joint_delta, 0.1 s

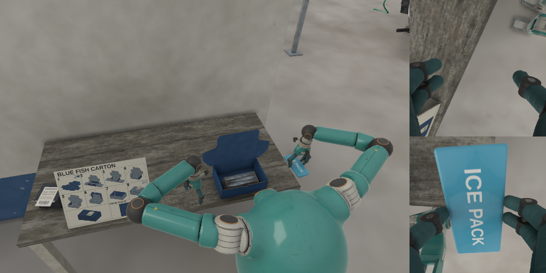R joints 64 89 -58 117 91 -80 134, 392 -354 140, 0 0 -100, 0 -100 0, 65, tips 0 -44 145, 12 38 146, -12 38 147. L joints 70 74 -57 124 86 -88 80, 385 244 143, 1 0 -100, -96 -27 -1, 87, tips 0 53 146, 12 -51 146, -12 -51 147. Torso joints 472. Base. Camera -324 463 1236, 68 -26 -69, -34 -94 2

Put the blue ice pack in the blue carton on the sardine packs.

R534424499502478460446485t500512499i500490499m500490499 L500500500501500500500501t500500500i500500500m500500500 B500500500
